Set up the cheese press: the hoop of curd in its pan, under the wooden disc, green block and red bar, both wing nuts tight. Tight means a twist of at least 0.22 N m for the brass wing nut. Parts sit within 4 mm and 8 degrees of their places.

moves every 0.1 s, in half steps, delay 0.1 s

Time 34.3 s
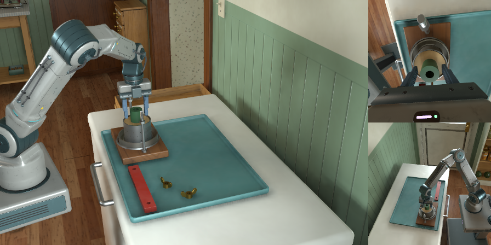C527 R457677608500600500595500530062e429587531

R503446492
R510446475
R519460451
R530482424e472492452
R536500406
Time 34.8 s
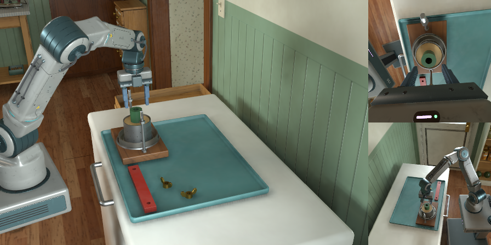C527 R459665603500600501595500530062e423583526

R538514397
R539522396
R538528395
R532530395
R525530395
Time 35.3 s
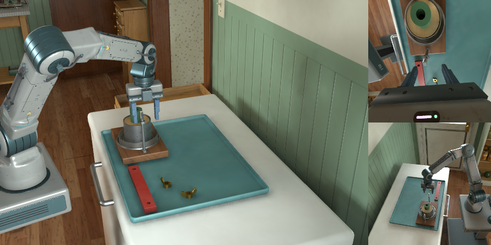C527 R469669576500600501595500530062e417586509

R516532393
R503534393
R492536394
R483544399
R477556407
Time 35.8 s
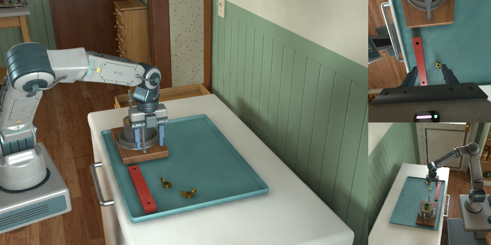C527 R472678548500600500595500530062e409590493

R479568427
R485574452
R493568474
R496550489
R498528496
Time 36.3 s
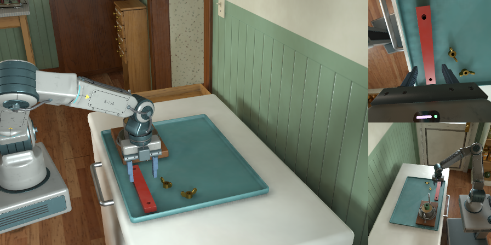C527 R467696530500600500595500530062e405597483

R500512500
hold
hold
hold
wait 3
R498510499500498500494
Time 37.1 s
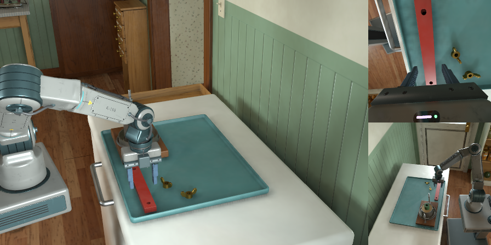C527 R467699530500600500596500530062e406598483

R500522497
R500532497
R498538499
R500532500
R500522500
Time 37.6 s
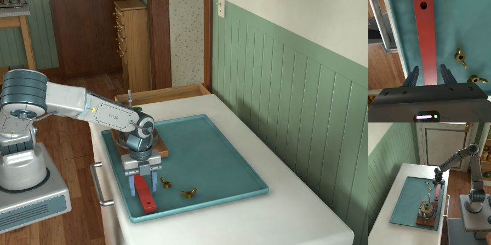C527 R467706530500600500595500530056e409601482

hold
hold
R500500500
hold
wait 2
R500500500500500500460
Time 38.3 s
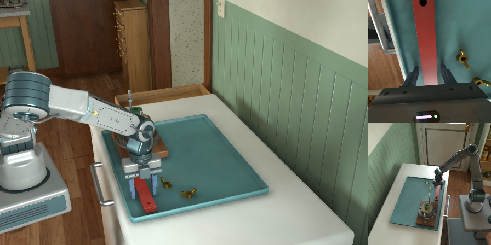C527 R467708530500600500595500530056e410602481

R500500500500500500460
R500500500500500500462
hold
R500492500
R500476500
R498454506
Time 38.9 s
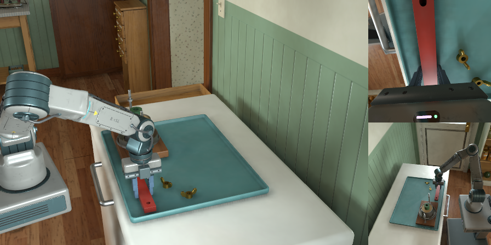C527 R467708530500600500595500531035e410602482

R493432515
R488416531
R480412551
R473416566
R470422576
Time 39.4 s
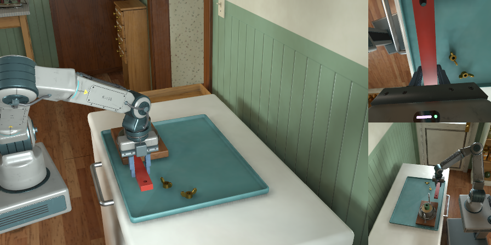C527 R464690536501600500595500530035e403593486

R469428580
R468434585
R469436588
R472438590e502476542
R478440592e510478546
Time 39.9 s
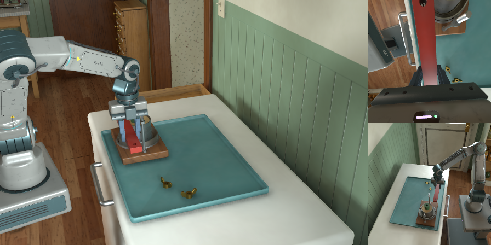C527 R455669560500600500595500531035e399581500

R487440594e515478555
R497442594e521478563
R510444597e529482569
R521454593e535488571
R526468587e540496568
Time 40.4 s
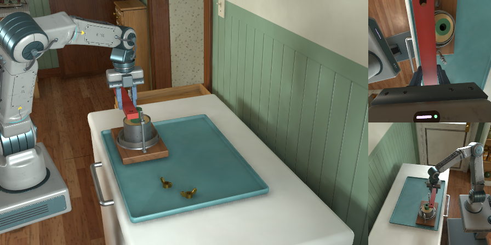C527 R454655583500600500595500531035e403577514

R525492571e543504555
R519520551e541510538
R513536528
R505536509
R500524503
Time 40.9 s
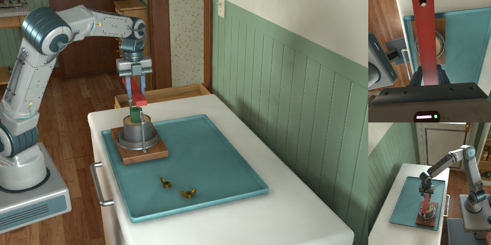C527 R459655600500600500595500531035e414578527

R500510500
R500502500
hold
hold
hold
hold
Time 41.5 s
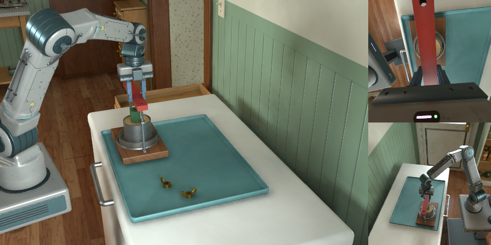C527 R459658600500600500595500531035e415578527

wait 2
R500500500
R500504500
R498508499
R498512499
R500512500
R500510500
R500510500
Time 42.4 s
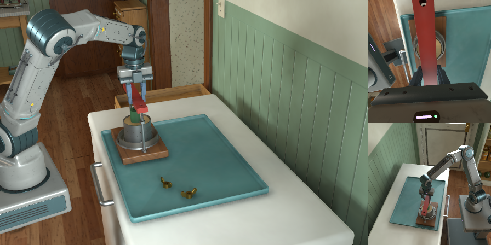C527 R459661600500600500595500531035e416579527

R500510500
R500512500
R500512500
R500510500
R500510500
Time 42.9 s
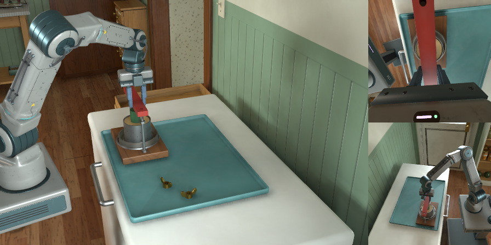C527 R459664600500600500595500531035e417580527

R500510500
R500510500
R500510500
R500512500
R500512500
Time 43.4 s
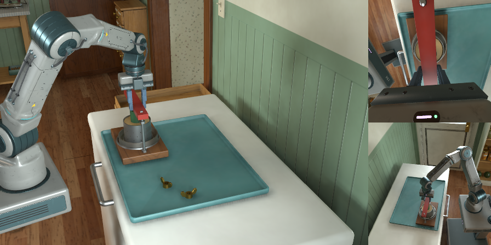C527 R459667600500600500595500531035e419580527

R498510499
R498510499
R500510500
R500508500
R500508500
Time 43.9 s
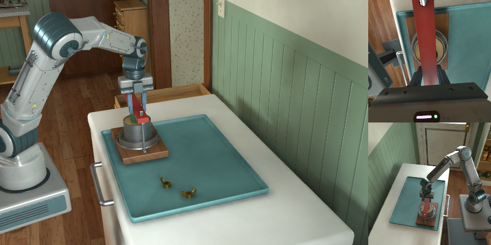C527 R459670600500600500595500531035e420581527

R500508500
R500500500
hold
hold
hold
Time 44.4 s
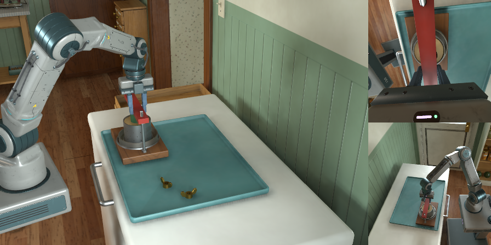C527 R459670600500600500595500531035e420581527

hold
hold
R500500500500500500535
hold
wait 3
R500488500
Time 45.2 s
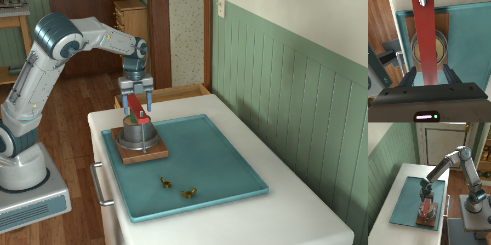C527 R459670600500600500595500531070e420581527

R500474500
R502456494500506500500
R507446485500514500500
R515452466500522500500
R524468445500528500500
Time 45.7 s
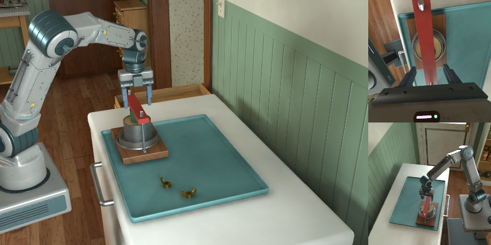C527 R460660598500600500597500524070e414578525

R533488426500534500500
R535504421500536500500
R536518419500536500500
R536526419500536500500
R534534422498538499500
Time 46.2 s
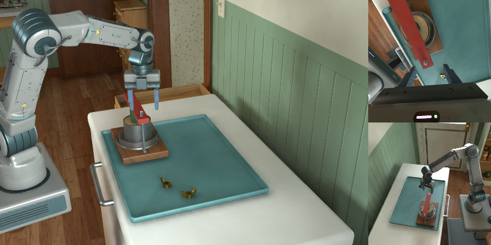C527 R469660578500600501600500493070e408577518

R533542424497538500500
R530548430499536502500e506508487
R530554430500536500500
R528556433498536499500
R527560437498538499500
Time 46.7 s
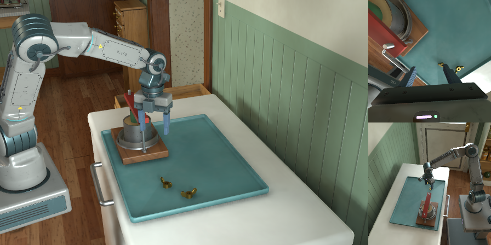C527 R476671560500600500593500463070e409579514

R526564442500538500500
R525568446500536500500
R520570455498534499500
R515570466498532499500
R508556481500522500500
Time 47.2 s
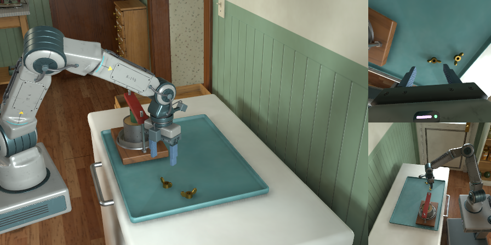C527 R483689545500600500575500434070e416585509

R503538490500512500500
R500520497
Re502498507
hold
hold
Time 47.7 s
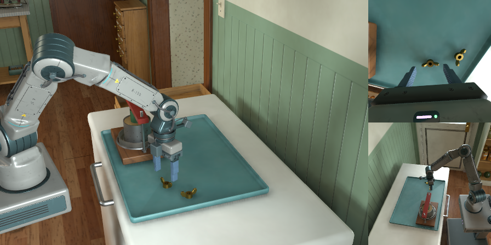C527 R484698542500600500567500426070e421589508

hold
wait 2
R501510498
R502522497
R501536496
R500540497e520522485
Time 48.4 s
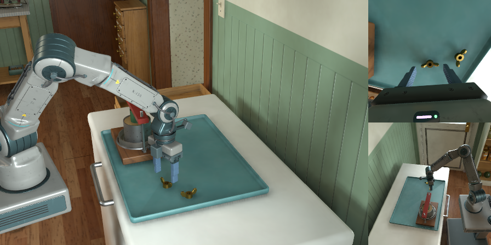C527 R484700541500600500567500426070e422590508

R500532500501498498500e518522481
R500522500e511518483
Re506510492
hold
R500500500
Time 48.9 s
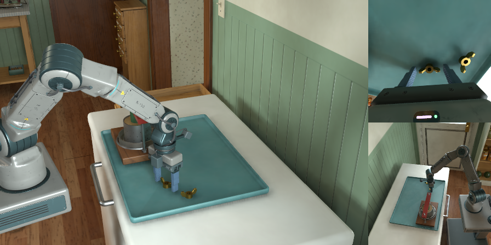C527 R484707541500600500568500427070e426594504

hold
hold
hold
R500500500500500500460
R500500500500500500460
R502500501500500500460
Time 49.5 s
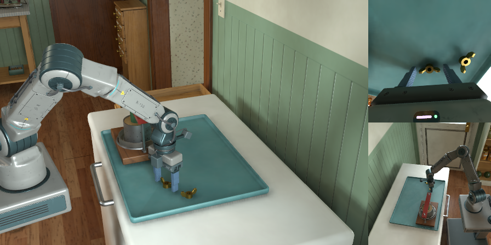C527 R484707541501600500568500427061e426594504

R500500500500500500490
R500492500500500500490
R500478500500498500490
R498458506500492500500
R494440511500480500500
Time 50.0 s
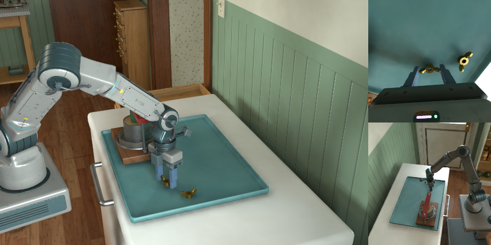C527 R484703542501600500570500428052e423592504

R490430523500472500500
R484428533500466500500
R481432543500464500500
R477436548499464502500
R476438553499464502500
